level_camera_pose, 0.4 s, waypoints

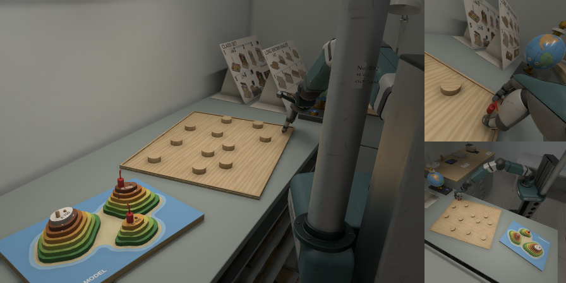R 298 515 1324, -29 95 13, 34 -2 94, 21, tips 15 22 124, 15 72 126, 7 44 74. Base. Camera 541, 1 40 91, 100 -3 0
R575629581471595513534498594021t500500500i500500500m500500500 B500500500

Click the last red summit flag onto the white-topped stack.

R575629581471595513534498594014t500505500i500493500
